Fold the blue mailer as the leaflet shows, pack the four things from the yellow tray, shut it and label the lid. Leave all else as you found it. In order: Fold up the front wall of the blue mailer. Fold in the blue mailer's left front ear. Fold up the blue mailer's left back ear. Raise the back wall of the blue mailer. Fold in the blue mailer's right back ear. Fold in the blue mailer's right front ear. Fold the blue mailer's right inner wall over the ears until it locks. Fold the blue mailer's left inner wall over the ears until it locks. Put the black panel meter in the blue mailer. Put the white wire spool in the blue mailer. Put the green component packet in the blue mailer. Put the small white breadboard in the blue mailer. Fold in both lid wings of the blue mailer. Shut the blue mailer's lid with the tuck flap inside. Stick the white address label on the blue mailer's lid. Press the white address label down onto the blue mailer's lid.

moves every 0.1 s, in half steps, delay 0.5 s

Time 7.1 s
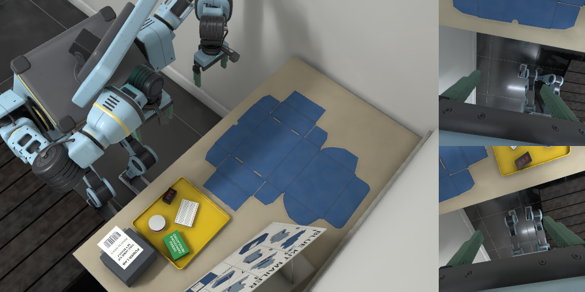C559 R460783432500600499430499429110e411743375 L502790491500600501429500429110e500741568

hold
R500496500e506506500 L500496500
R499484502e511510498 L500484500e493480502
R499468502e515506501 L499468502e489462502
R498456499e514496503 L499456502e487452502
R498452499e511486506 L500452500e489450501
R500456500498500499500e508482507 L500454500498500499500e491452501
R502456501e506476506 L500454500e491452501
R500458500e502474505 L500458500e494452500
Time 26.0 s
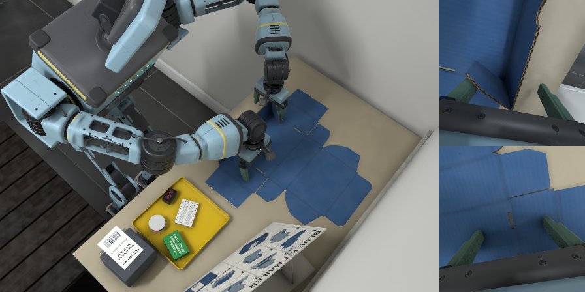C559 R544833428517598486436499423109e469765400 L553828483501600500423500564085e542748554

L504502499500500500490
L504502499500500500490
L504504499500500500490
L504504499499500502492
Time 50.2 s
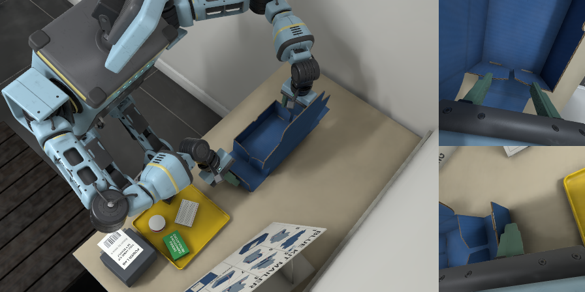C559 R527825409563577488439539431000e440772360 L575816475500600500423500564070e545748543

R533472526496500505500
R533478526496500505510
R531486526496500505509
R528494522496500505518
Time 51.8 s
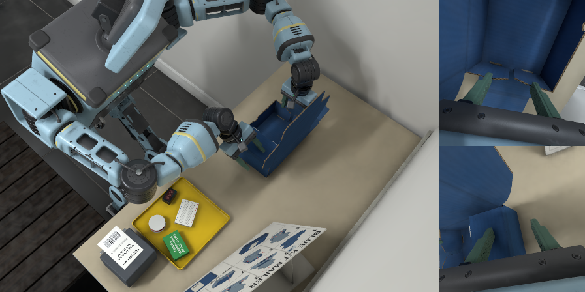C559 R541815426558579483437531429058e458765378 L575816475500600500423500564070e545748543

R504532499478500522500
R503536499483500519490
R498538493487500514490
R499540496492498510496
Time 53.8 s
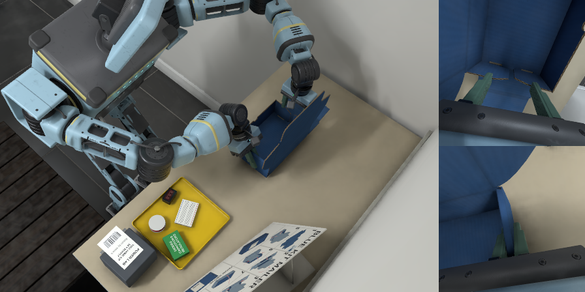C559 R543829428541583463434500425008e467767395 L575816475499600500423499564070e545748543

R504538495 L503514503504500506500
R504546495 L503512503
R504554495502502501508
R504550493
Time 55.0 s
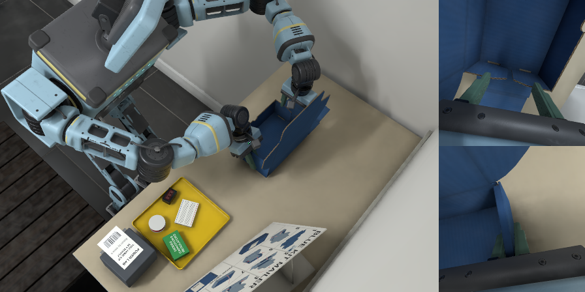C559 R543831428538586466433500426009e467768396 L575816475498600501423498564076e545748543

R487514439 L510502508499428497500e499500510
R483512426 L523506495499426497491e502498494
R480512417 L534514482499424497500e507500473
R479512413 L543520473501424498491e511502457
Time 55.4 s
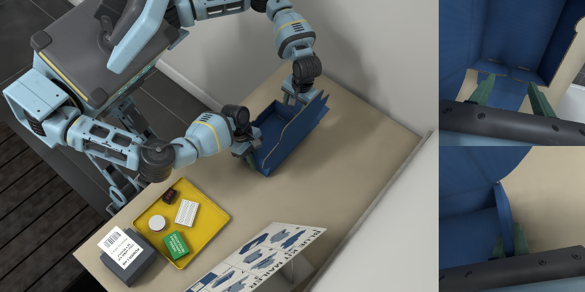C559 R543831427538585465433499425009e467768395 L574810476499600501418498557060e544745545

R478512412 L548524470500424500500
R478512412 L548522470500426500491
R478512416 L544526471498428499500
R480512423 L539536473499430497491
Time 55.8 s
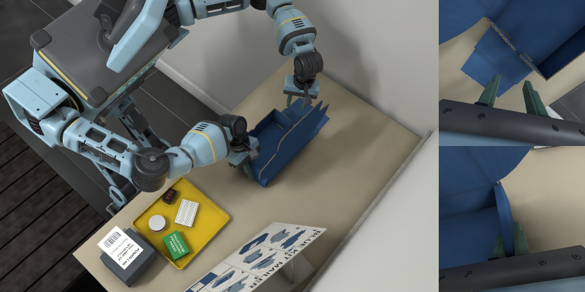C559 R539831414538586465433499426009e462767384 L579811476500600500400500505042e545745544

R483512433 L529554478501442498500e503520454
R485512444 L519564483500458500493
R492518463 L510546491500476500500
R496524482 L503520499500492500497
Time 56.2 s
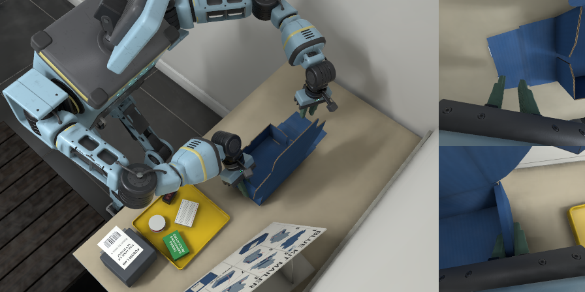C559 R534831396538586465433499426009e454765372 L589817469500600500416500445018e547748532

R498524487
L501500498
hold
hold
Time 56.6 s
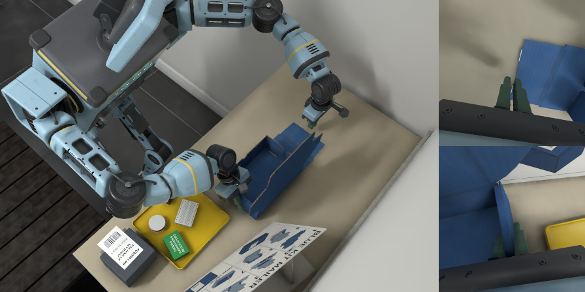C559 R532831389537586465433499426009e449764367 L593827466499600500434500425007e547753524

hold
hold
L501500498
L499498497
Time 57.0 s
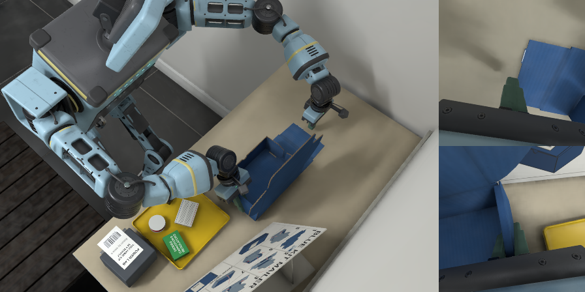C559 R532831389537586465433499426009e449764366 L593827466500600500434500425000e547753525

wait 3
L510524497500502500500
L518542498
L513542498
L507526498
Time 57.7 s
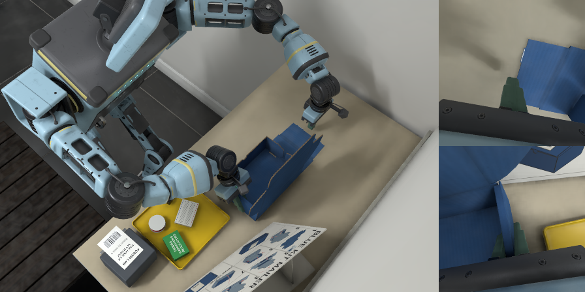C559 R532831389537586465433499426009e449764366 L592827466500600500434500425000e547752525

L503516497
L501512496
L501512498
hold
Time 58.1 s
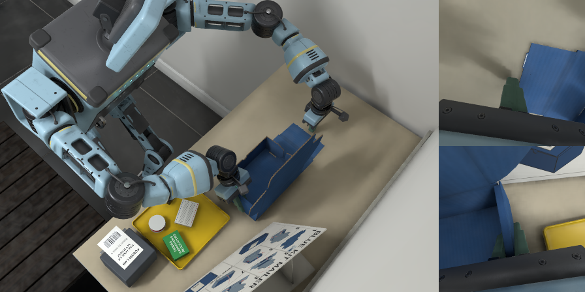C559 R532831389537586465433499426009e449764366 L594833466500600500433500426000e547756522

hold
L496508492
L493506489
L489504483500502500500
L487504483
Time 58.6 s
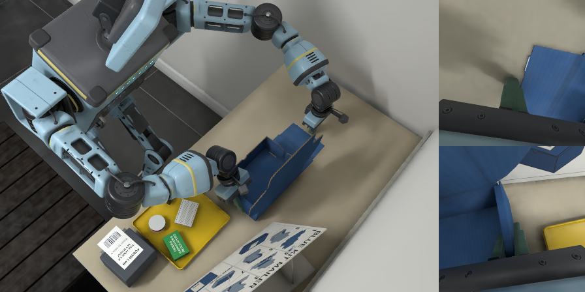C559 R532831389537586466433500426009e449764367 L595834466500600500433500426000e547757522

L492504487
hold
hold
L495498490
L495490490
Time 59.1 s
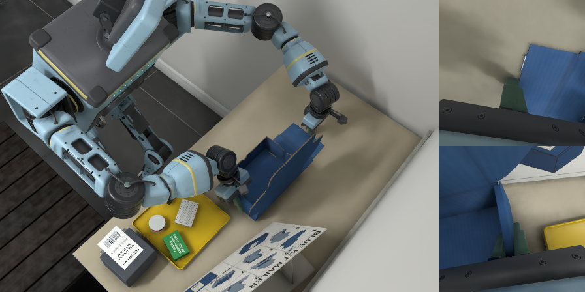C559 R532831389537586465433499426009e449764366 L593834464501600500433501426000e547757521

L493482489
L491478489
L490474486
L489468483e500476500
L486468480494500506500
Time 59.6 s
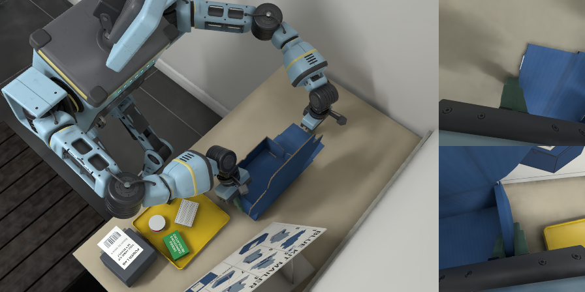C559 R532831389537586465433499426009e449764366 L593833464501600501433501426000e547756522

L483470475489500509500
L483476471480500508500
L483482464473500505500
L485488459464498500500
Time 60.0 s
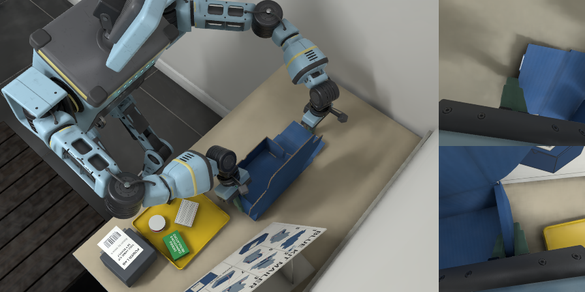C559 R532831389537586465433499426009e449764366 L592827463501600501433501426000e547753522

L487492453458496494500
L491496452452492492500
L496498456450490491500
L502512465453488490500
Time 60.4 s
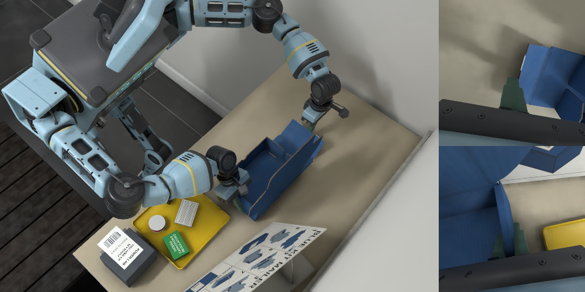C559 R532831388537586465432499426009e449764366 L590821459497599488433489426000e547751527

L505528474460488488500e493526540
L508538482472488488500
L509538486483492488500
L505514491495496490500
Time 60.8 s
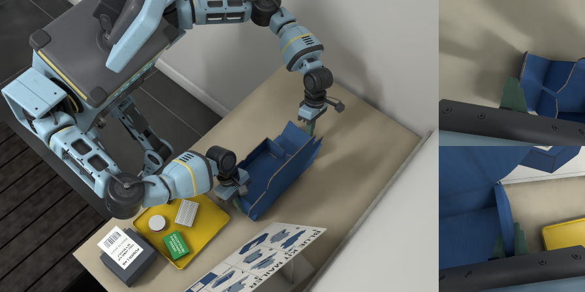C559 R532831388537586465432499427009e449764366 L588819449506588453436467430000e546755538

L497480490503498492500
L491460484506500494500
L486460478506500494500
L481462475506500496500
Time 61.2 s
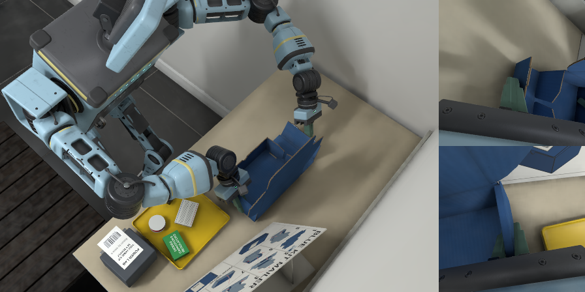C559 R532831388537586465432499426009e449764366 L589826446517577439438460432000e545760544

L479466469505500498500
L477472469503500497500
L477478469503500497509e503476478
L479486469503500497500e503482478
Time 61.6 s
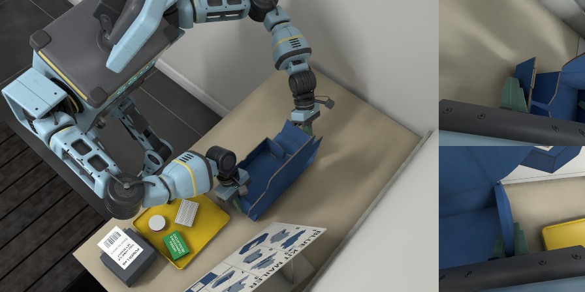C559 R532831388537586465432499426009e449764366 L587819444521578441437465431000e545756544

L480492472503500497522e504490476
L481502475505500498500
L484508478505500498534
L488514479503500497500
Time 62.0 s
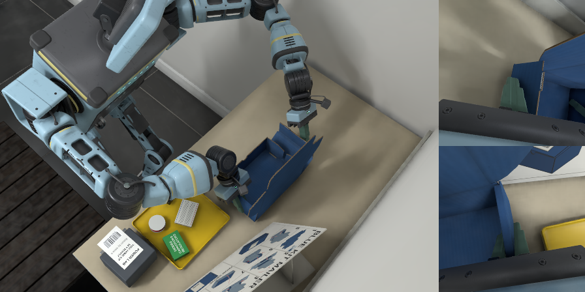C559 R532831388537586465432499426009e449764366 L582813439523579444436469430000e546752541

L491518484503500499531
L494520487499500502500
L495520490496500507494
L487522483496500507500
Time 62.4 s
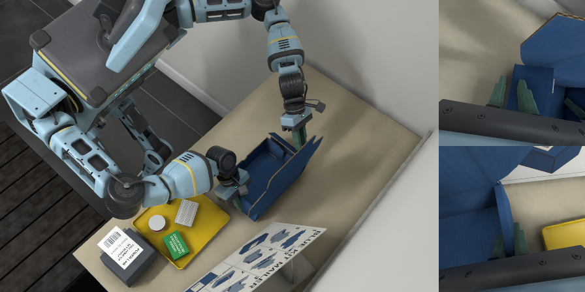C559 R532831388537586465432499426009e449764366 L577811434525580446435472429036e547750536

L483524477499500502483
L477524469506500496500
L478526471511500491496e503496454
L486530480519500488500
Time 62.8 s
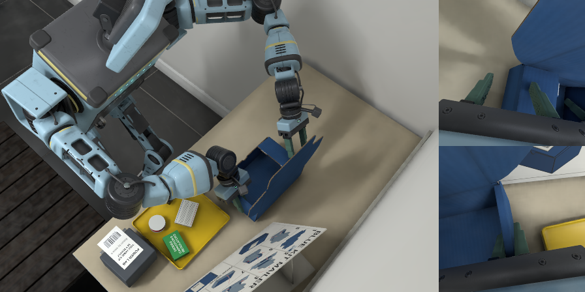C559 R532831388537586465432499426009e449764366 L575814431523579444436469430058e547751535

L496530492523500483494
L504532501524500481500
L504536501521500482490
L509538505517500487490
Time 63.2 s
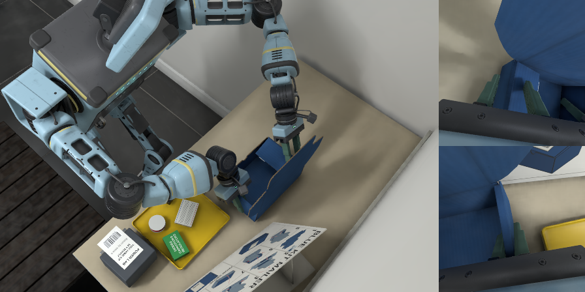C559 R532831388537586465432499426009e449764366 L570817426526580446435473429041e547752529

L508538507511502493495
L510534508
L508528507502500501497
L509518505
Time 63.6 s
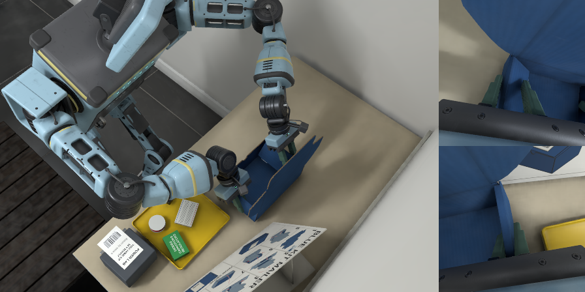C559 R532831388537586465432499426009e449764366 L571822426538583459433494426027e547751521

L511512506502500501481
Le500496500
hold
hold
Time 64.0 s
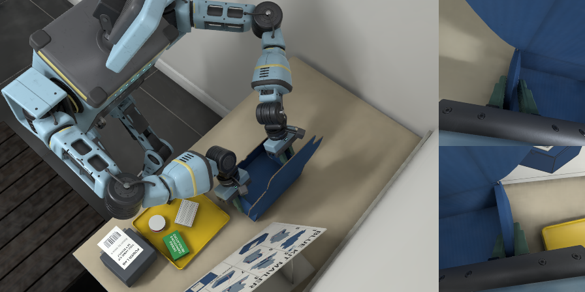C559 R532831388537586465433499426009e449764366 L571828427540584463432499426019e547754519

hold
hold
hold
hold
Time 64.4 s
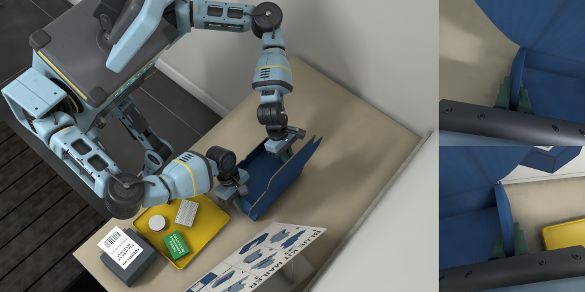C559 R532831388537586465433499426009e449764366 L572828428539584463432499427009e547753520

hold
L507510498501498498508
L507516498
L508526496
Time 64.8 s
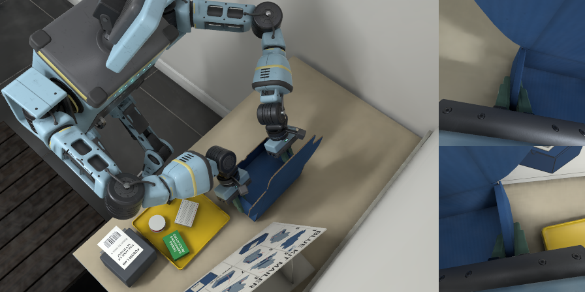C559 R532831388537586465433499426009e449764366 L572829428540584463432499427008e547753520

L507536498
L507546498502500501500
L507554498
L507552498503500499508
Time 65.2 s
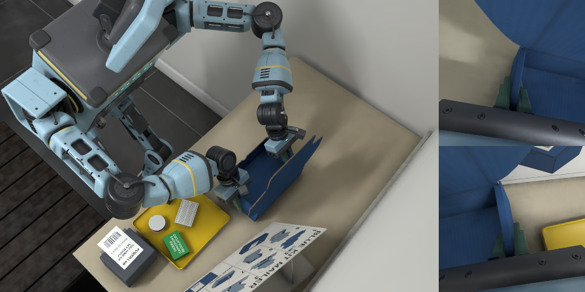C559 R532831388537586465433499426009e449764366 L572829428540584462432499427009e547754519

L507548498
L507546498499500497500
hold
hold
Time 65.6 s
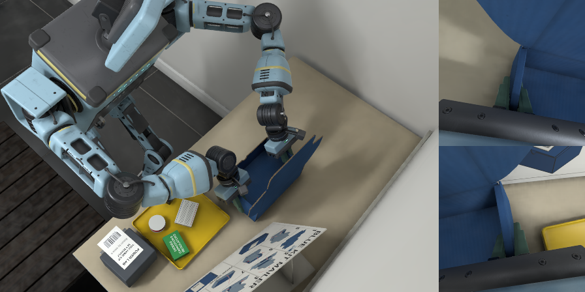C559 R532831388537586465433499426009e450764366 L572830428539584463432499427010e547755519

hold
R504514495491498495511 L505524498497500497511
R505504498491498495517 L503504499497500497516e501498504
R504502499 L503500497
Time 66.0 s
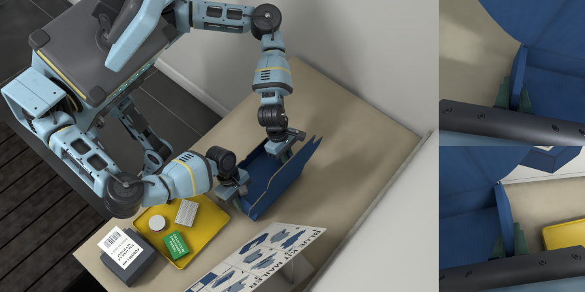C559 R532831388537586465433499426009e449764366 L572831428538585464432500427010e547755518

hold
hold
R500502500498500499500 L500498500501498498500
R494474506508500507500 L493458508511498510500
R487438513518502517500 L485414520522498522525
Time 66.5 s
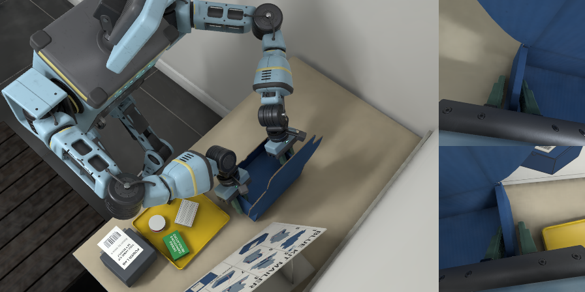C559 R532831388538585464433498426026e449764366 L572830428538585464432500427026e547754519

R484410516523502520500 L495396539526498528500
R481412517524502521500 L512410557526500530500e497452516
R490444511516500514500 L542430574522500527500e497468527
R497482503506500506500e500488500 L564448585518500521500e498482531
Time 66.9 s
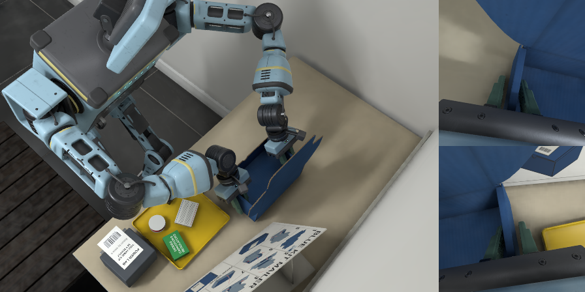C559 R531827389535588467433499426026e449763366 L571824429535588469433500426026e547752519

R499502502e502502501 L574458593517500519500e498490529
L571462590517500519500e498496518
L544468555511500512500e498494506
L516492522
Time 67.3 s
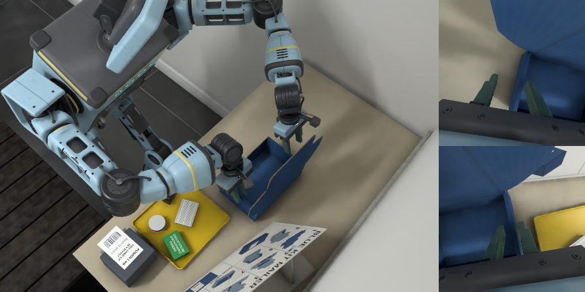C559 R528812392524595479433500426026e449754365 L574807440518597484433500426051e546741523

hold
hold
hold
hold
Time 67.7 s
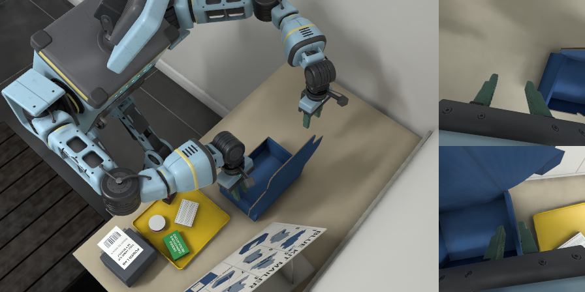C559 R528811392523595479432500426026e449754365 L588799457506600493432499426051e546740527

R500500500
R497498501
hold
R498500499
hold
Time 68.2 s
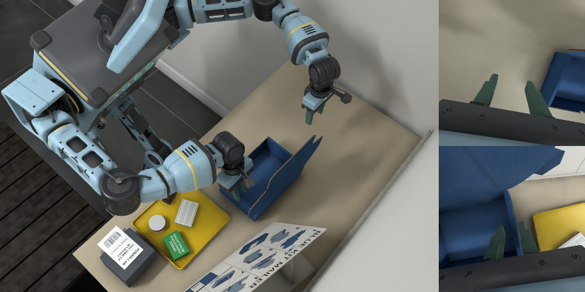C559 R528812392523595479432500426026e449754365 L588799457506600494432500426051e546740527

hold
L497500501
R497502497 L496500499 B500501500
R493500496 L493500496 B501503500
R489500494 L490502492 B502506500
R486500491 L487502489 B503508500
